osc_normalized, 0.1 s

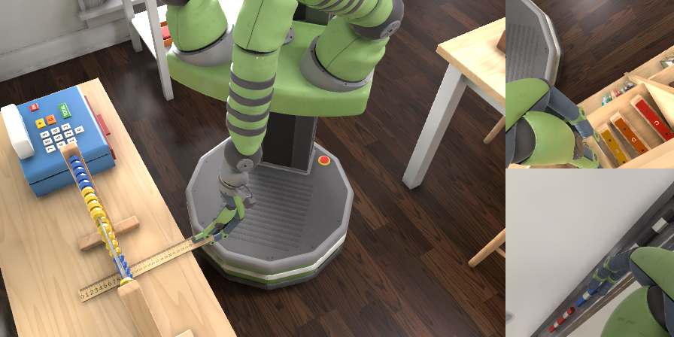R 494 -460 510, 78 62 -9, 56 -75 -36, 118, tips 15 -28 141, 23 110 144, 6 110 144. L 532 -37 7, 58 -58 -57, 41 -40 82, 3, tips 14 -33 146, 22 -51 144, 6 -51 144. Camera 1024 228 977, -59 -17 -79, -27 96 0

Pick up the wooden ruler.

[0.000, 0.000, 0.000, 0.000, 0.000, 0.000, -1.00, 0.000, 0.000, 0.000, 0.000, 0.000, 0.000, 0.000, 0.000, 0.000, -0.035, 0.035, -0.005, 0.000, 0.000, 0.000, 1.00, 0.000, 0.000, 0.000, 0.000, 0.000, 0.000, 0.000, 0.000, 0.000]
